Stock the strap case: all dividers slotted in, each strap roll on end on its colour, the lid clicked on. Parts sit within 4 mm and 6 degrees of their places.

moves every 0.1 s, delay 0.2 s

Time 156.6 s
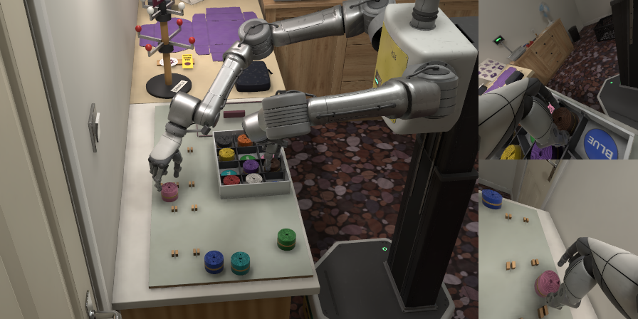C539 R447789581500600500438500421039t512512634i516589635m507547580r489543571e516714668 L528794611500600500461500408031t513484634i517422635m507451567r489453560e529689522

R502500500i500498500 Lt500486498i501513497
R502505501t500503500i500495500 L503500501t500495500i500505500
R502511501 L504500501t500501500i500499500
R502514501i500495500
R503513500t500502500i500495500 Lt500501500
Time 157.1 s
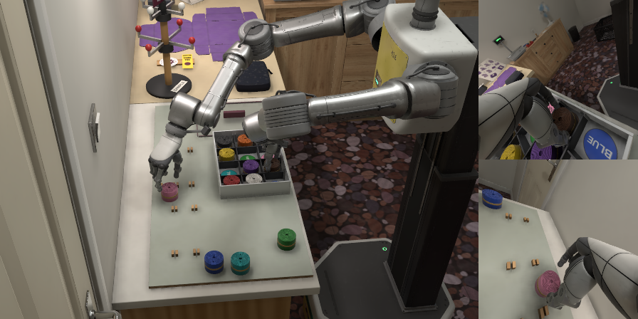C539 R447790581500600500439500421038t512513634i516587635m507547580r489543571e516715668 L528794611500600500461500408032t513484634i516421635m507451567r489453560e529689522

R503507501i500495500 L502500500i500499500
R502502500t500502500i501500500 L502498500t499503500i500498500
Rt501503500 L502490500t499507500i500491500m500501504r500501503
Ri501495500 L501481499t499507500m500502507r500503506
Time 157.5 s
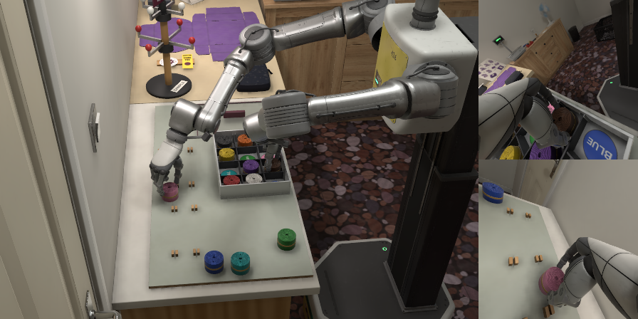C539 R448795581500600500439500421033t513516634i516582635m507547580r489543571e517718667 L529794612500600500461500408034t513485634i516419636m507451567r489453560e529689523

Rt500509499i501488498m500500498r500500498 L499478492500497500500t499504500m500502508r500503507
Rt501516498i502482497m500500496r500500497 L497481483500494500500t500499500i500499500m500500507r500502507
Rt501517497r500500497 L494487468500488500500t501497500m500500505e512481473
R502498500t501518497i501483496m500500497r500500497 L490492456500484500500t501496500m500500504r500500503e516479468
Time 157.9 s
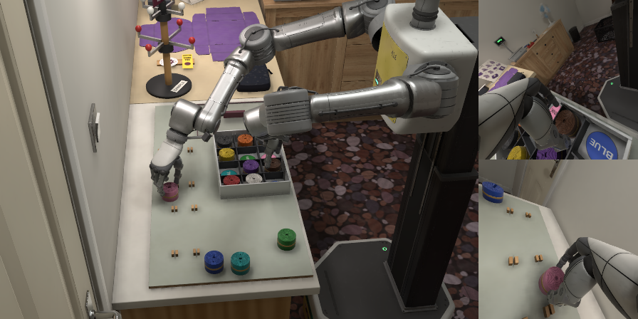C539 R448795581500600500438500421031t513517634i517580636m507547579r489543571e517718667 L528788610500600500462500407043t512492634i516411636m507453574r489456566e530685520

R502494500t501518497i501483496m500500497r500500497 L488496449500482500500m500500502
R502489500t501518497m500500497r500500497 L489498449500481500500r500500501e524495456
R502479501t501518497m500500497r500500497 L489500449499481500500e528506452
R504470502500499500500t501518497m500500497r500501497e495480506 L489500449499481500500
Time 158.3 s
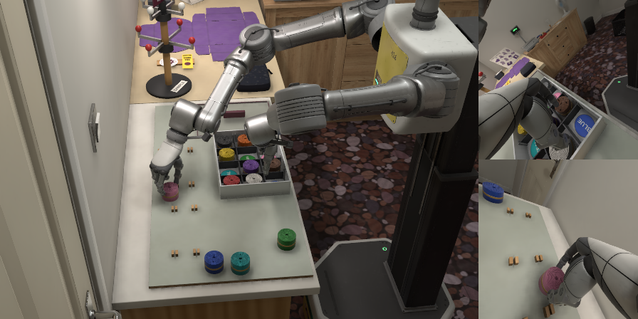C539 R448795581500600500439500421030t513517634i516579635m507548575r489543567e517718667 L524784594500600500482500402040t512488634i516411636m507453580r489457571e537675507

R514464509500494500500t501518497m500500497r500501497 L490500449500481500500
R527464517500488499500t501518497m500500497r500501497 L489500450500481500500
R540477525500482499500t501518497m500501497r500501498 L489500451499481500500
R548490529500478499500t501518497 L488499451499481500500
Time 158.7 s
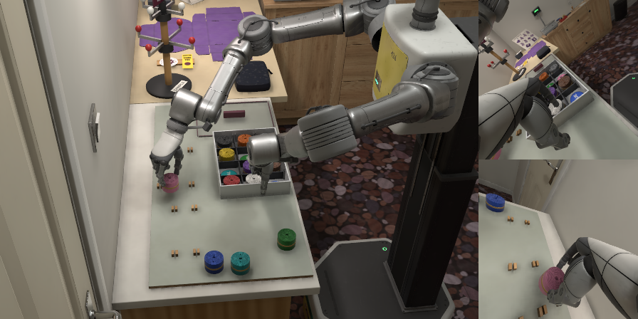C539 R450784582500600500441500419030t513517634i516579635m507548571r489544563e515710672 L518784572500600500509500400039t512488634i516411636m507453580r489457571e550677487

R551499531500476499500t501518497r500502499 L488499451500481500500
R551500532500476499500t501518497e509491538 L488500450500481501500
R551500531500476498500t501518497e510490535 L488500449499481501500
R552500531500476498500t500518497e511493532 L488500449499481500500
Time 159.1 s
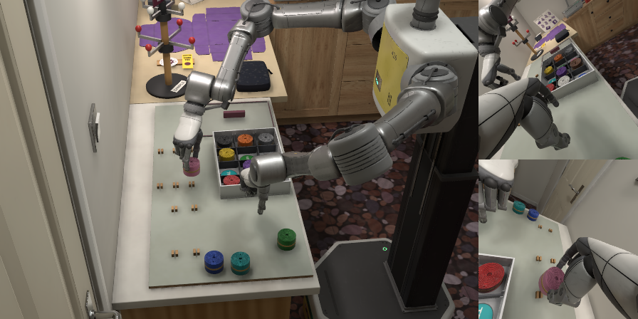C539 R467778592499600500466500406030t513517634i516579635m507549568r489546561e517705691 L513784552501600500536500407039t512488634i516411636m507453580r489457571e564680474

R551500531500476499500t500518497e511494529 L488500450500481500500
R551500532500475499500t500518497 L487499451500481501500
R551501531501475498500t500518497 L488502452499482501500
R551500530501476498500t500518497 L489504455499484500500
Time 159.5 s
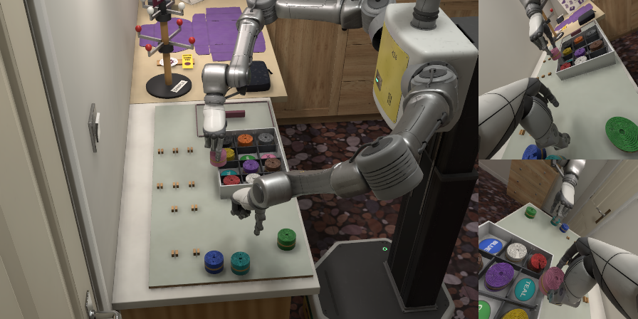C539 R487778605499600500499500400030t513517634i516579635m507549568r489547560e522701706 L508784530501600500560500420039t512488634i516411636m507453580r489457571e576681466

R551500530500476499500t500518497 L492510466499488500500
R551501531500476499500t500518497e513497521 L495512479499492500500
R551502531500476498500t500518497e512495519 L498508491499496501500
R548505529501477498500t500518497
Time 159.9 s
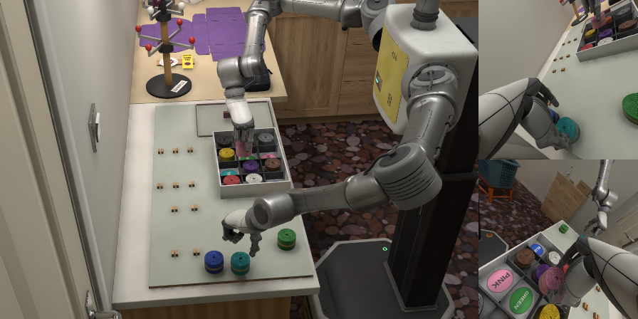C539 R508778617499600500532500405030t513517634i516579635m507549568r489547560e528700717 L503787512501600500576500435039t512488634i516411636m507453580r489457571e583683462

R533520520501484499500t500518497
R516535510t500518497 L501500502500500500500
R505537503500498499500t500518497 L501500501
R502529501t500518497
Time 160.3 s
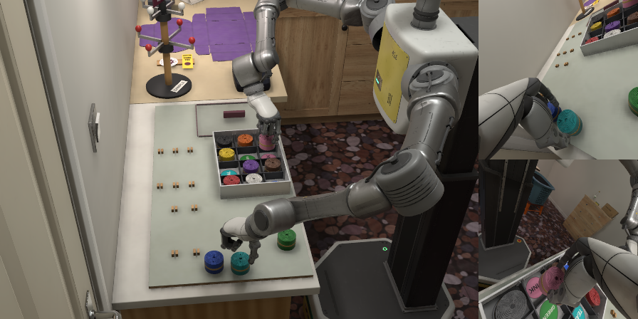C539 R526781627499600500558500419030t513517634i516579635m507549568r489547560e533700724 L502789509500600500578500438039t512488634i516411636m507453580r489457571e584686461

R502515501t500518497
Rt500518497
R501499501t500518497
Rt500518497
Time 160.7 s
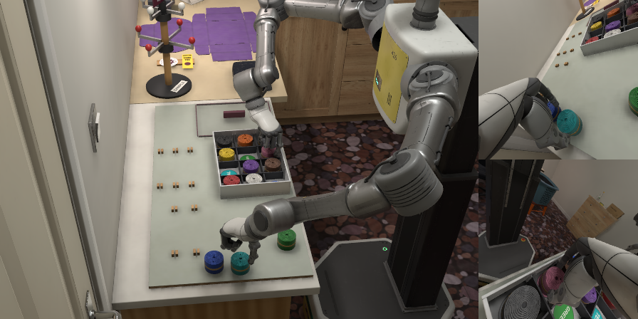C539 R527794628500600500560500420030t513517634i516579635m507549568r489547560e533708723 L502789509500600500578500438039t512488634i516411636m507453580r489457571e584686461

Rt499518497
Rt499518497
Rt499518497 L501499502
R500499501t499518497 L501499503
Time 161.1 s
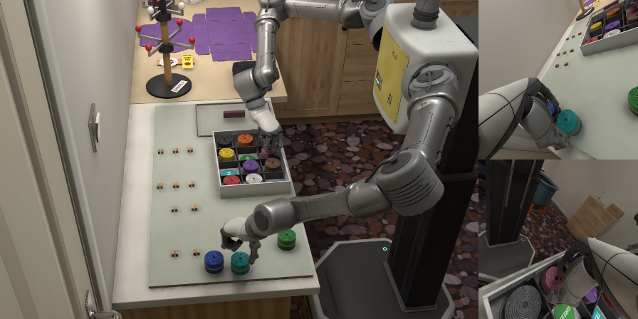C539 R527794628500600500560500420030t513517634i516579635m507549568r489547560e533708723 L502789509500600500578500438039t512488634i516411636m507453580r489457571e584686461

Rt499518497
Rt499518497
Rt499518497
Rt499518497
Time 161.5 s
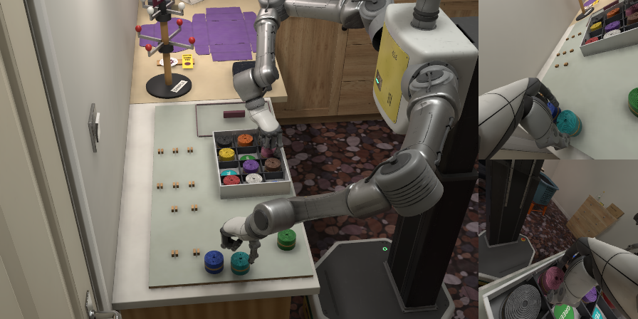C539 R526793628500600500560500420030t513517634i516579635m507549568r489547560e533708723 L502789510500600500578500438039t512488634i516411636m507453580r489457571e584686461

R502500501t499509499i501491499 L501503501t500499500i500503500
R502501501t500501500i500499500 L501509501t500497500i500505500
R502502501t500499500i500501500 L501513501i500505500
L500513501t500497500i500505500
Rt500499500i500501500 L501510502i500505500
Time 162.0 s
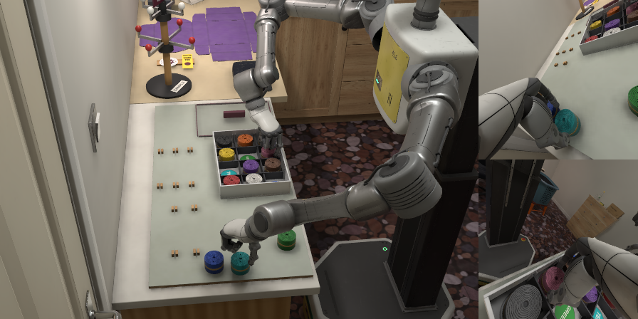C539 R527794628500600500560500420032t513516634i516580636m507549568r489547560e533708723 L502792510500600500578499438036t513486634i516415636m507453580r489457571e584688461

Rt500499500 Lt500498500i500505500
R501494501t499495500i500505500m500500501 Lt500498500i500502500
R501485501t499493500i500508500m500499506r500498505 Lt500499500i500503499
R500477504500502500500t499495500i500506500m500498508r500497507 Lt500492499i501510498m500500498r500500498
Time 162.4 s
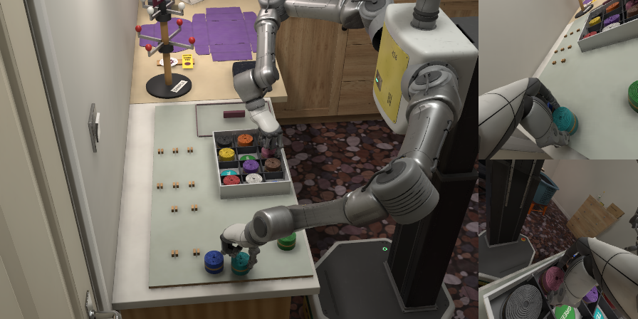C539 R527794628500600500560500420034t513515634i516582636m507549568r489547560e533708723 L502795510500600500578500438032t513484634i516419636m507453580r489457571e583692461

R499475510500507500500t500499500m500498508r500497507e507481513 Lt501486498i502516497m500500496r500500497
R496475518500514500500t500503500m500500506r500499506e514477521 Lt501483498i502517497r500500497
R493477528500522500500 L501499501t501482497i502518496m500500497r500500497
R492480534500527500500m500501502r500500503 L501497501t501482497m500500497r500500497
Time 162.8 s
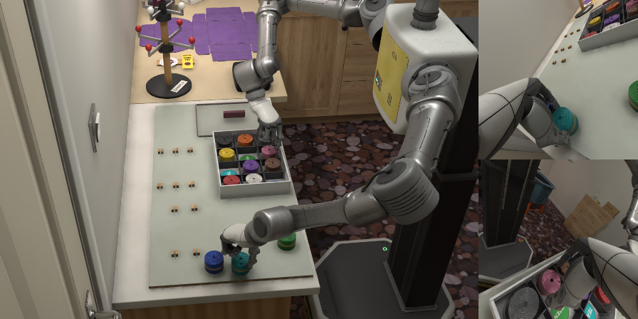C539 R526785631500600500554500416041t512510634i516589636m507546577r489543568e534703726 L502795510500600500578500438030t513483634i517421635m507453577r489457569e583692461

R491483536500528500500 L501492501t501482497m500500497r500500497
R492487531500525500500m500500501 L501484501t501483497m500500497r500499497
R494493524500519500500 L501474501t501483497m500500497r500499497
R497498515500512500500 L500464507500502500500t501483497m500500497r500499497
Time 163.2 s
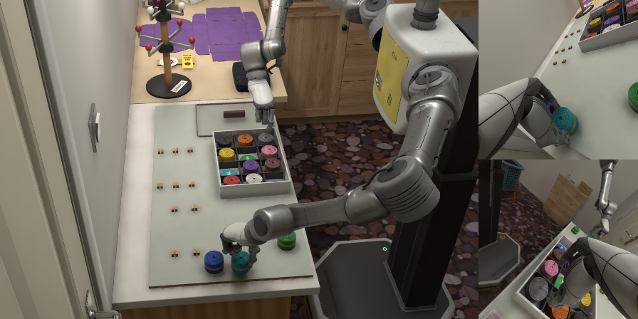C539 R522777644500600500520500402039t512513634i516589636m507547579r489543571e547693739 L502793510500600500579500438030t513483634i517421635m507453573r489457565e584691461

L499455517500506500500t501483497m500500497r500499497e492461508
L498458531500511500500t501483497m500499497e483463513
R501500500500500500500 L497469544500517500500t501482497r500499499
R501500501 L497484554500521499500t501482498m500499499r500498499
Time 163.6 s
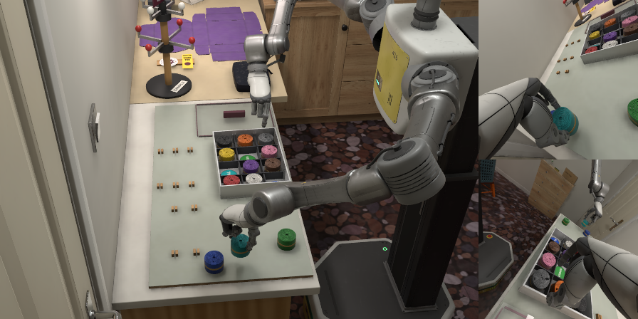C539 R521776649500600500505500400039t512513634i516589636m507547580r489543571e554691745 L501778514499600500575500434030t513483634i517421635m507453569r489455561e584680462

L496492558500522499500t501482498
L495497560500522499500t501482497
L496499559500522500500t501482497e460509526
L496499559500523500500t501482497e460514528
